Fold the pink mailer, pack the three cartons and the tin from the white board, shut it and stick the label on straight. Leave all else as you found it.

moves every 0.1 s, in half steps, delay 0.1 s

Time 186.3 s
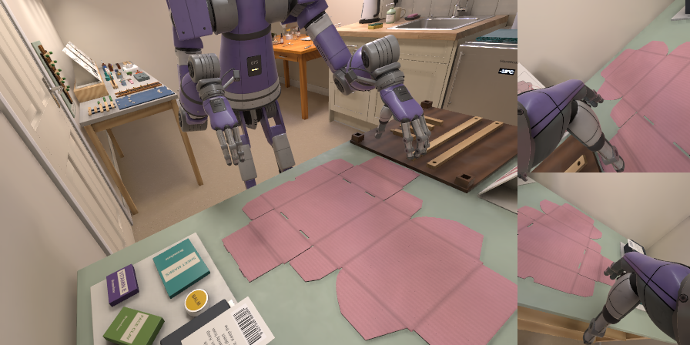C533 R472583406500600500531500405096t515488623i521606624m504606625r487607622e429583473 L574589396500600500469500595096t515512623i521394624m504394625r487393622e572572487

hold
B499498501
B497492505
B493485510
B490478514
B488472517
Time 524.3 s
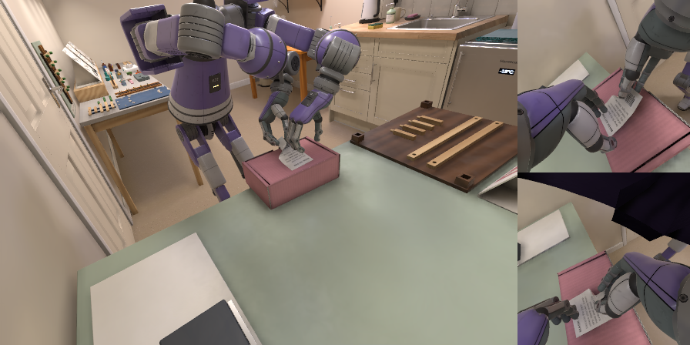C533 R505589422531567432413548507018t515531624i521563625m504565625r487562622e468514411 L521588411507600503592493539047t515484624i521422625m504423625r488422621e550544488

L498530501
R499504503i499500500 L501530502
L500524500
L500516500e502502499
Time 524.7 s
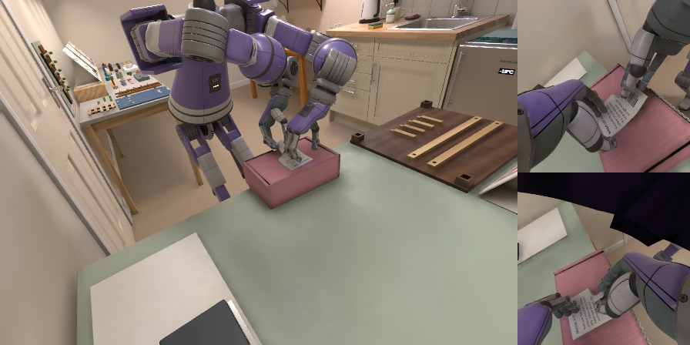C533 R505592423532565431413549506018t515531624i521563625m504565625r487562622e469516411 L520595410506600503592493539047t515484624i521422625m504423625r488422621e548547487

L500512500
L502510499
L502506499
L500506500
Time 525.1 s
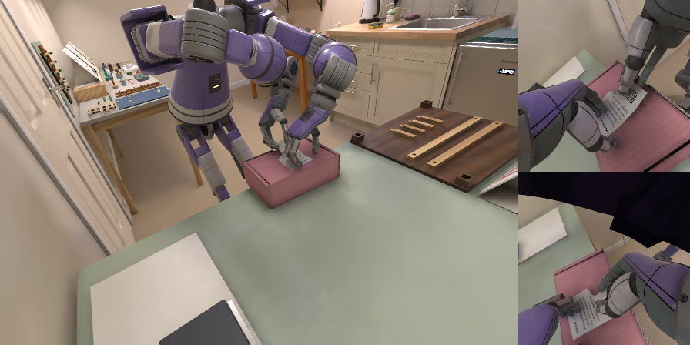C533 R505592423532565431413549506018t515531624i521563625m504565625r487562622e469516411 L520597410506600503592493539047t515484624i521422625m504423625r488422621e548547487

Rm499500500 Lm499499501
Ri500500501
Rm499499501
Lm500498501
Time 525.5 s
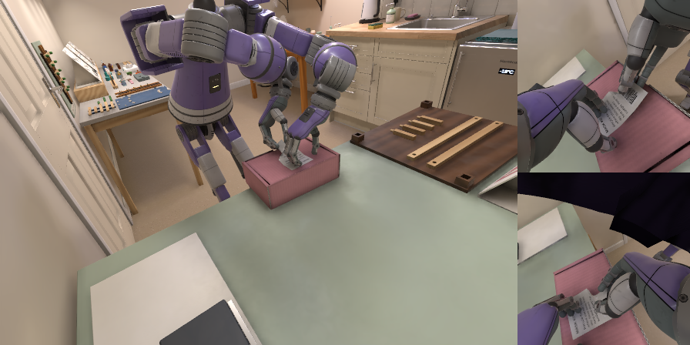C533 R505592423532565431413549506018t515531624i521563625m504565625r487562622e469516411 L520597410506600502592494539046t515484624i521423625m504423625r488422621e548548487

Rm500499500
Rm501499499
Ri500499499 Lm500497501
L503500501
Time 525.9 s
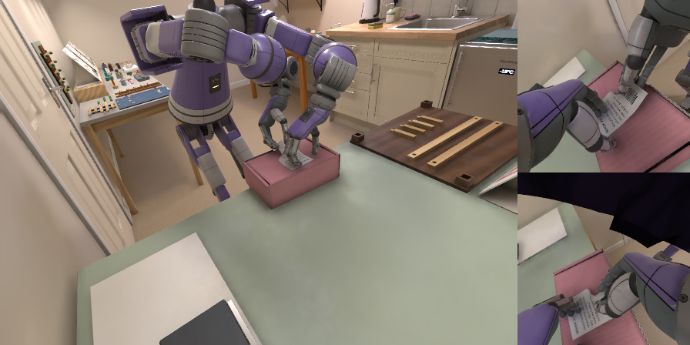C533 R505592423532565431413549506018t515531624i521563626m503565626r487562622e469516411 L520597410506600502592494539046t515484624i521423625m504423625r488422621e548548488

L503494501i500499501
L500490500m499497501
L497486499m500499500
R500500500500502500500 Li500501500m500501500
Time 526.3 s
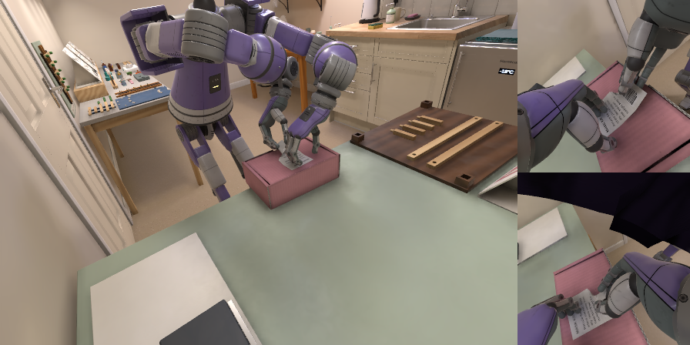C533 R505592423532565431413549506017t515531624i521562625m504565625r487562622e469516411 L520596410506600503592493539048t515484624i521422626m504421626r488422621e548547488

R500500500500504500500i501501500 L500496500i500501499
R502500499500506500500
R501500497500506500500
R500500500500506500500
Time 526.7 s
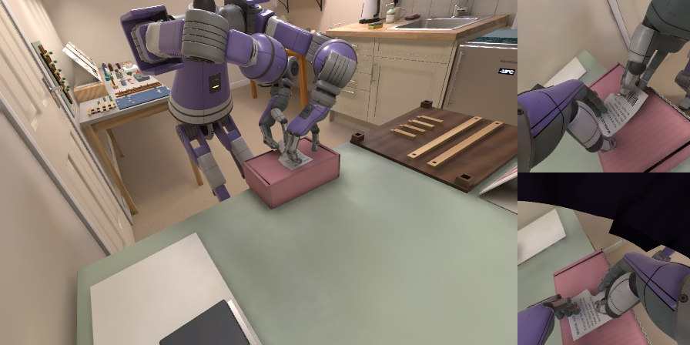C533 R505592423530565430413549508017t515531624i522563625m504565625r487562622e469516411 L520595410506600503592493539047t515484624i521423625m504421626r488422621e548547487

R500500500500506500500i499500500
hold
hold
hold
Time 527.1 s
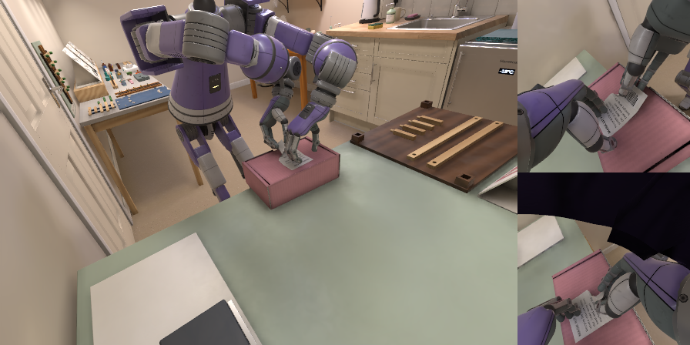C533 R505592423528565429414549512017t515531624i521563625m504564625r487562622e469517412 L520595410506600503592493539047t515484624i521423625m504422626r488422621e548547487

hold
R503500501
hold
R505502502
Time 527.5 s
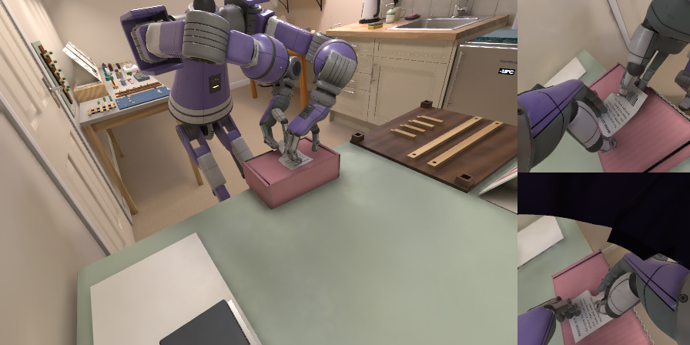C533 R505592423528565429414549512017t515531624i521563625m504565625r487562622e469517412 L520595410506600503592493539047t515484624i521423625m504422626r488422621e548547487

hold
R503500503
hold
Rm500501499
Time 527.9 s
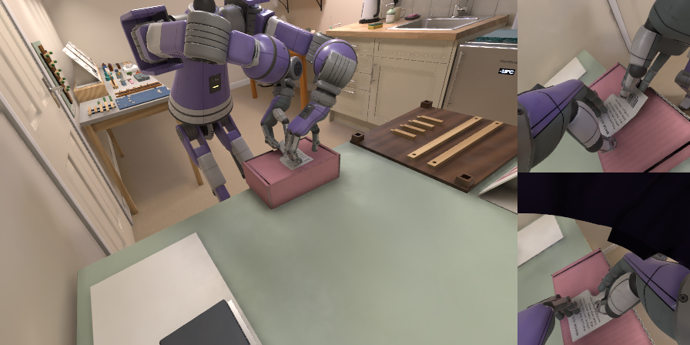C533 R506592423528565429414549511017t515531624i521563625m504564625r487562622e470517412 L520595410506600503592493539047t515484624i521423625m504422626r488422621e548547487

hold
Rm500501500
hold
hold
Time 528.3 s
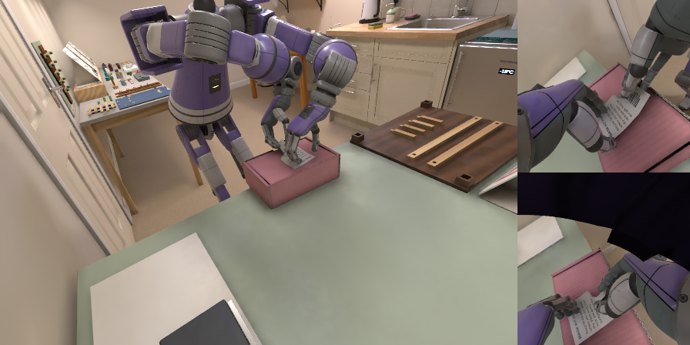C533 R506592423528565429414549512018t515531624i521563625m504565624r487562622e470517412 L520595410506600503592493539047t515484624i521423625m504422626r488422621e548547487

hold
R499500498500502500500i500499500
R497500497500504500500
R497500497500506500500
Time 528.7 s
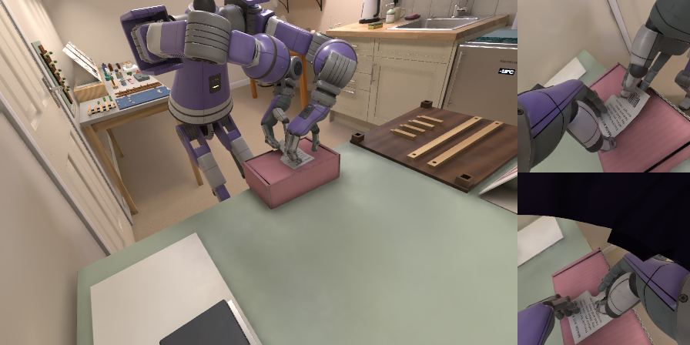C533 R506592423527565429414549512018t515531624i521563625m504565625r487562622e470517412 L520595410506600503592493539047t515484624i521423625m504422626r488422621e548547487

R496500500500508500500
R497500499500506500500m500500501
R497500497500506500500
hold
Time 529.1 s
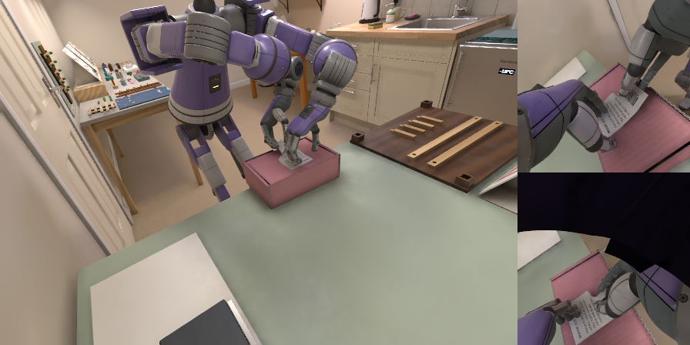C533 R505592423524565428414549516017t515531624i521563625m504565625r487562622e469518412 L520595410506600503592493539047t515484624i521423625m504422626r488422621e548547487

hold
Rt500502500i500499500m500499500r500497500
Rt500505499i500497499m500498499r500496500
hold
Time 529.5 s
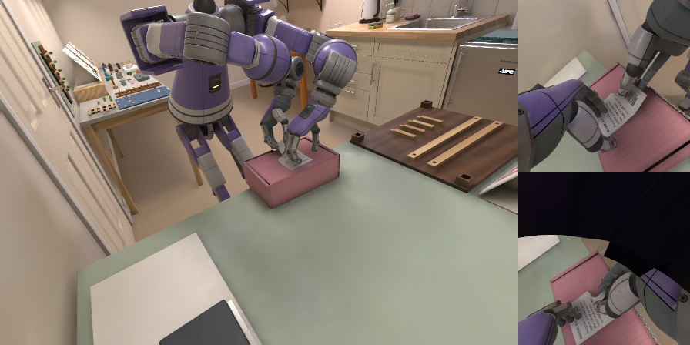C533 R504592423523565428415549517017t515532624i521562625m504564626r487562622e469518412 L520595410506600503592493539047t515484624i521423625m504422626r488422621e548547487

R500500500500502500500m500497499r500497500
R500500500500504500500t500501500m500499500
R501500502500506500500m500499500
R501500502500506500500
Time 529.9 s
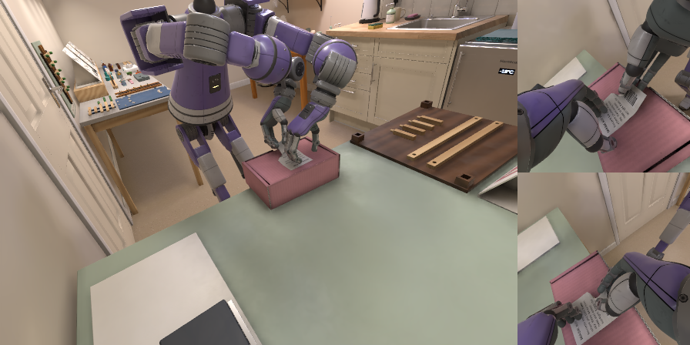C533 R504592422522565427415549519010t515536623i521560624m504563625r487558622e469518412 L520595410506600503592493539047t515484624i521423625m504422626r488422621e548547487

R500500500500504500500t500499500
Ri500500501
Rt500498501 L500504500
Ri500501500 L500508500
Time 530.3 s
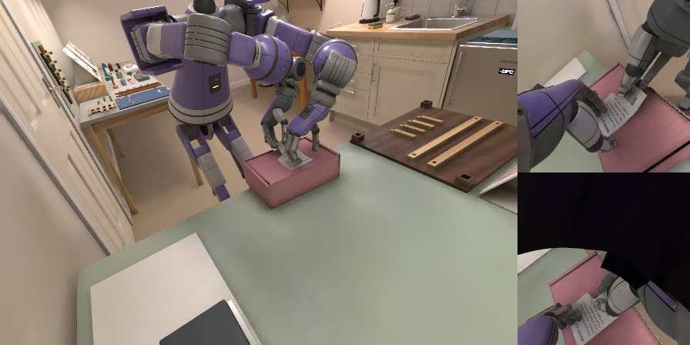C533 R504592423520565427415549521011t515535624i521560625m504563625r487557622e470518412 L520595410506600503592493539047t515484624i521423625m504422626r488422621e548547487

Ri500501500 L500512500
Rt500499500 L500512500
L500510500
L502508499
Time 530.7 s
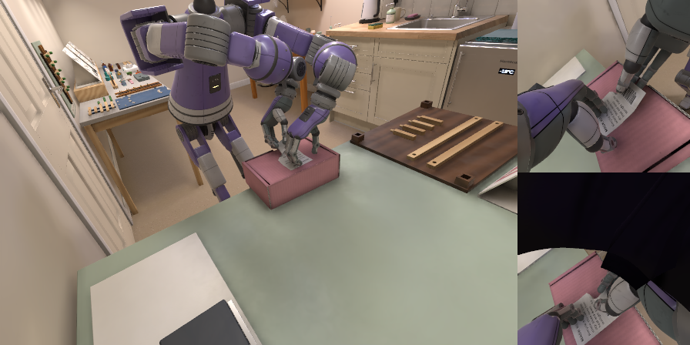C533 R504592423520565427415549521013t515534624i521560625m504563625r487557622e470518412 L520597410506600503592493539047t515484624i521423625m504422626r488422621e548548487

L502508499
hold
hold
R503500501
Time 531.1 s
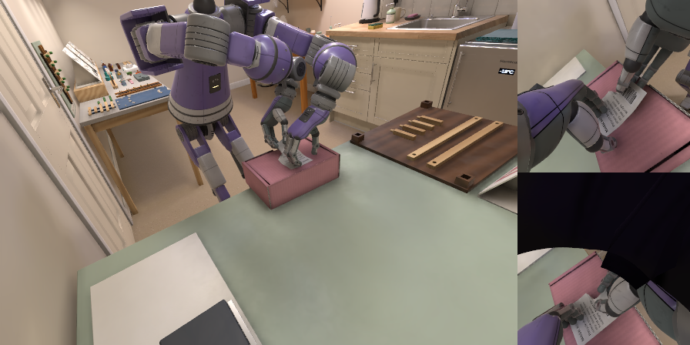C533 R504592423520565427415549521014t515533624i521561625m504562625r487557622e469518412 L520597410506600502592494539047t515484624i521423625m504423625r488422621e548548487

R505500502
hold
R505500502 Li500499501
hold
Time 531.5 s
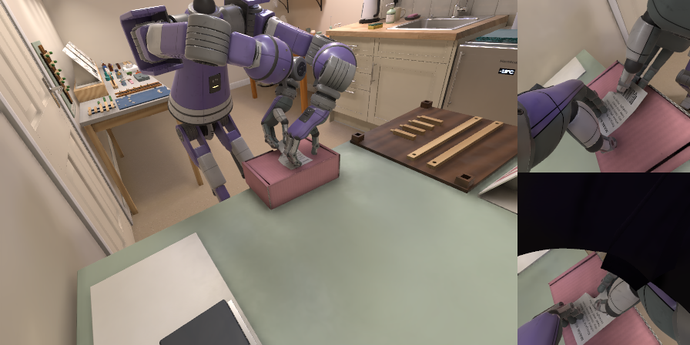C533 R504592423520565427415549521014t515533624i521561625m504564625r487557622e470518412 L520597410506600502592494539046t515484624i521423625m504423625r488422621e548548487

hold
Lm500498501
Rm500499500
Rt500496500i500501500r500499500 Li500498500
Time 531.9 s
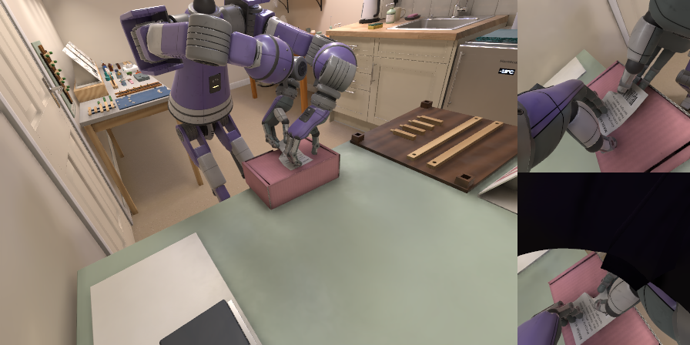C533 R505592423520565427415549521014t515533624i521561625m504563625r487557622e470518413 L520597410506600502592494539047t515484624i521423626m504423625r488422621e548548487

Rt500494501
Ri499502501
Rt499494501i499503501 Lm499498501
Rt499494500
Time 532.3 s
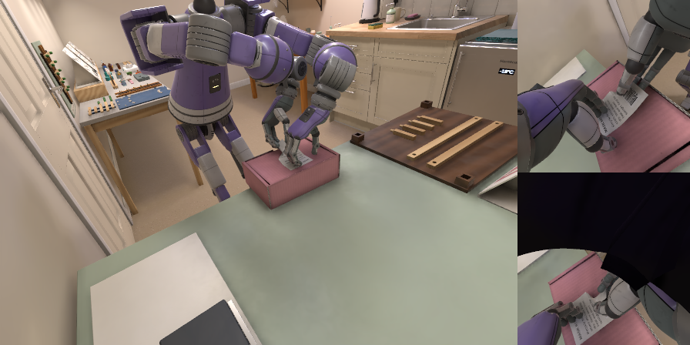C533 R505592423520565427415549521019t515528625i521561625m504563626r487556622e470518413 L520597410506600502592494539047t515484624i521423626m504423625r488422621e548548487

Rt499494500
Rt499494500
Rt499494500
Rt499494500 Li500498499
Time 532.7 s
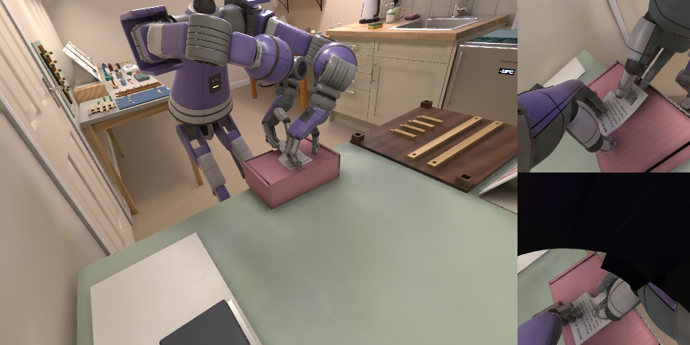C533 R505592423520565427415549521027t514521625i520562626m504564626r487556622e470518413 L520597410506600502592494539047t515484624i521423626m504423625r488422621e548548487

Rt499494500
Rt499494500
Rt499494500 Li500501500m500497501
Rt499494500
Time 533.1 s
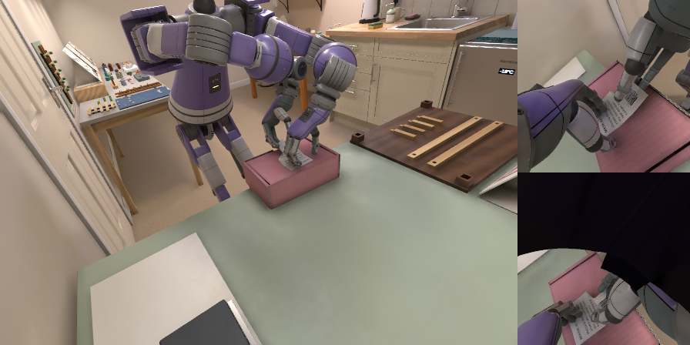C533 R505592423520565427415549521034t513514625i520562626m504564626r487556622e470518413 L520597410506600502592494539048t515484624i521421625m504423625r488422621e548548487

Rt499494500 Li500501501
Rt499494499i499502500
Rt499494499i499503500
Rt499495499
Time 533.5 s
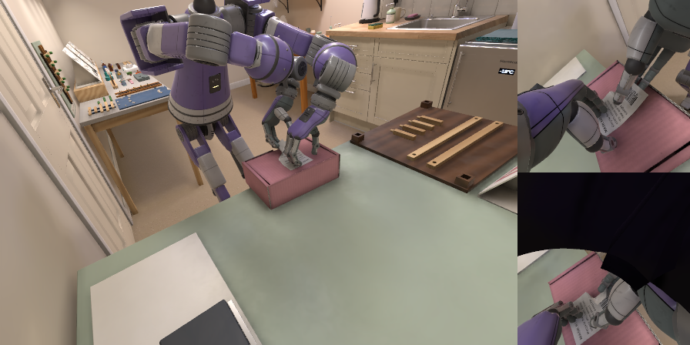C533 R505592423520565427415549521041t511507625i520562626m504564626r487556622e470518413 L520597410506600502592494539047t515484624i521422625m504423625r488422621e548548487

Rt500497500i499503501
Rt500499500i499503501
Rt500499500i499503501
Li500501500
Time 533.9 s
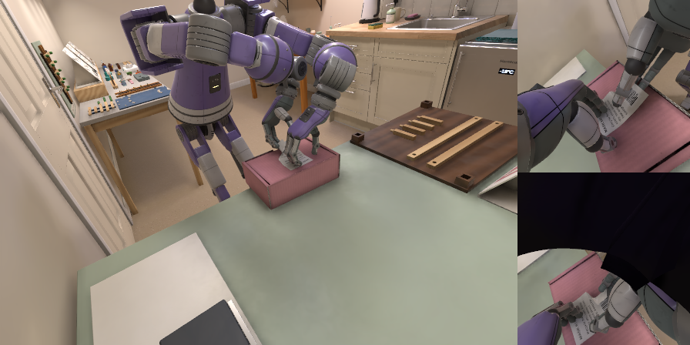C533 R505592423520565427415549521047t511502624i519563626m504564626r487556622e470518413 L520597410506600502592494539047t515484624i521422626m504422625r488422621e548548487

Ri500503501
hold
Ri500503501
Rm500499500
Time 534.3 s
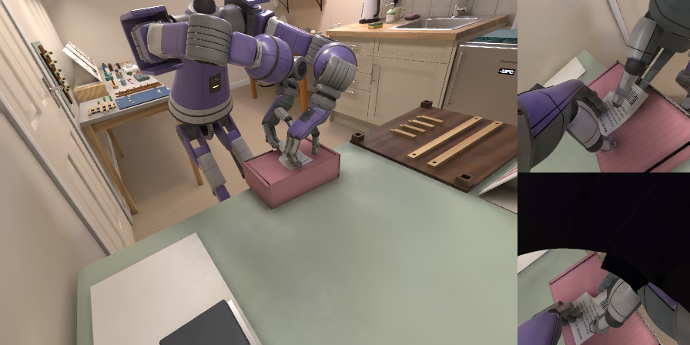C533 R505592423520565427415549521048t511502624i519564626m504564626r487556622e470518413 L520597410506600502592494539047t515484624i521422626m504422625r488422621e548548487

Ri500502500 Lm500497502
hold
hold
Ri500502500 Lm499496501
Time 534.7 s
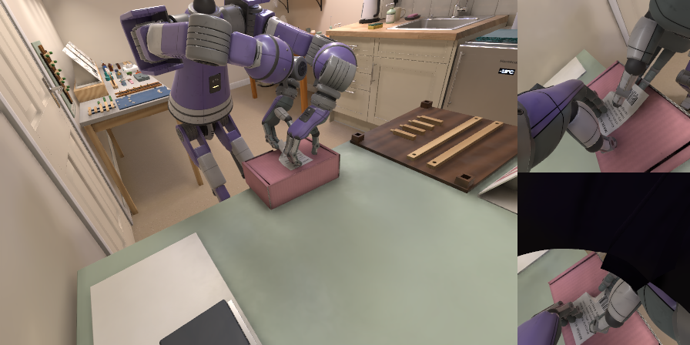C533 R505592423520565427415549521048t511502624i519566627m503564626r487556622e470518413 L520597410506600502592494539047t515484624i521423626m504423625r488422621e548548487

Ri500502500
Ri499503500
Ri499503501 Li500499500
Ri499503501
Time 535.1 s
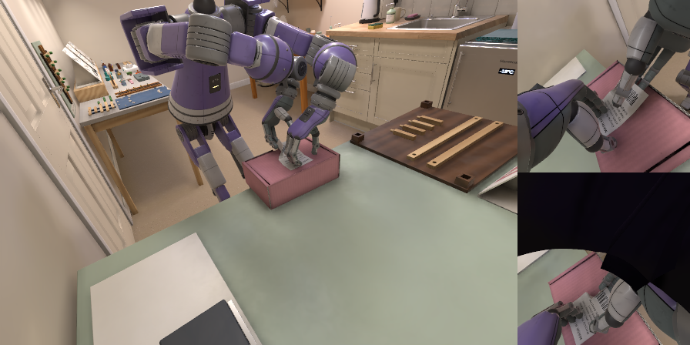C533 R505592423520565427415549521049t511502624i519568627m503564626r487556622e470518413 L520597410506600502592494539047t515484624i521423626m504423625r488422621e548548488

Ri500503501
hold
hold
R499502503i500501500
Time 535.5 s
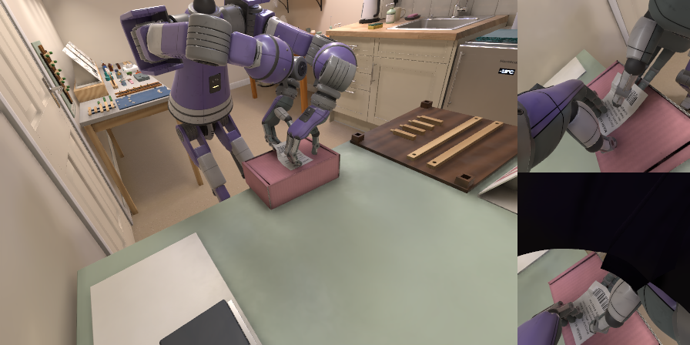C533 R505592423520565427415549521051t511502624i519572628m504564626r487556622e470518413 L520597410506600502592494539047t515484624i521423625m504422625r488422621e548548488

R498502505i500501500
R497500508i500501500 Lm500496502
R496500510i500501500
R494500511i500501500
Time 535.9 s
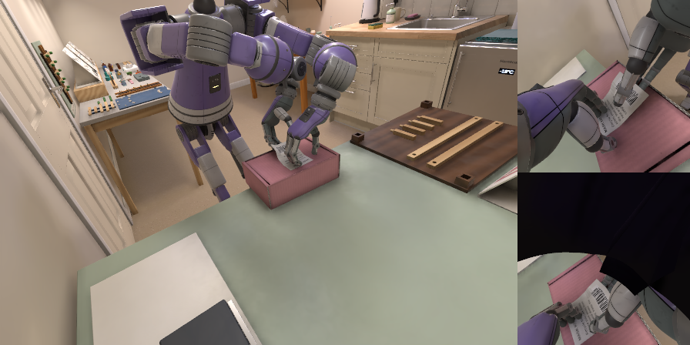C533 R505592424520565427416549521052t511502624i519573628m504564627r487556622e470519413 L520597410506600502592494539047t515484624i521423625m504422625r488422621e548548488

R494500511i500501500
R496498510i500501500m500500499
Ri500501500 Lm499496501
Ri500501500
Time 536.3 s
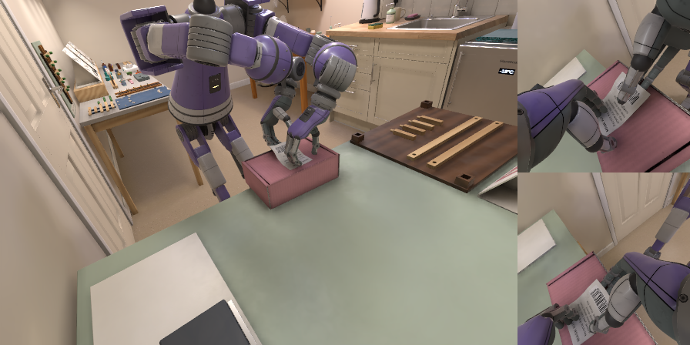C533 R504592425520565426416549521052t511502624i519574628m504563627r487556622e470519413 L520597410506600502592494539048t515484624i521422626m504422626r488422621e548548488

Ri501501500
Ri501501500
Ri501501500m500499500 Lm500497501
R497500503i501501500
